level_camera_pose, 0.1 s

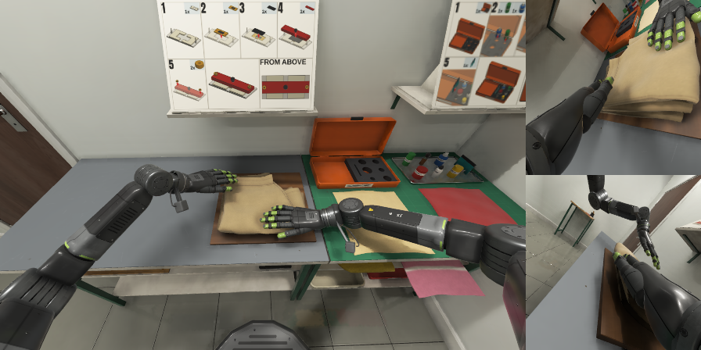R 81 597 316, -49 87 3, -87 -49 3, 30, tips 55 104 75, 27 144 97, 5 154 102, -18 145 97, -40 123 83. L -177 526 420, 7 99 16, -77 15 -62, 29, tips 55 -104 74, 27 -143 97, 5 -154 102, -18 -145 97, -39 -123 85. Base. Head 0 41. Camera 583, 0 70 71, 100 0 0
R520649329451587503413451503030t500500500i500500500m500500500r500500500l500500500 L456632355507599516423515438029t500500500i500500500m500500500r500500500l500500500 B500500500 E500500

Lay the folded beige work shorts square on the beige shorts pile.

R521652329454589502411454504015i501491509m500496504r500496503l500499501 L460632352511598519428521434029m500501501 E501500
